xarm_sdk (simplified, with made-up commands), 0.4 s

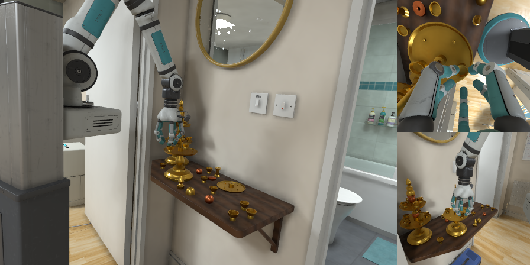R 436 -108 172, 4 3 -100, -47 88 0, 41, tips 0 -28 147, 27 -9 147, 16 23 147, -17 23 147, -27 -9 147. Base. Camera -397 -694 384, 87 46 -16, 48 -87 9
arm.set_servo_cartesian([435.9, -107.9, 171.6, 179.8, 2.8, -151.9])
arm.set_gripper_position(219)
arm.move_thumb(0.0, -28.4, 147.1)
arm.move_index(26.9, -8.7, 146.5)
arm.move_middle(16.4, 23.2, 146.6)
arm.move_ring(-16.8, 22.8, 146.7)
arm.move_little(-26.9, -8.8, 146.9)
base.move(0.0, 0.0, 0.0)

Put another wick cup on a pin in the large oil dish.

arm.set_servo_cartesian([436.2, -59.6, 170.7, 182.3, 2.1, -166.2])
arm.move_index(27.1, -8.7, 146.5)
arm.move_middle(16.7, 22.7, 147.2)
arm.move_ring(-16.9, 23.1, 146.7)
arm.move_little(-27.1, -8.8, 146.9)
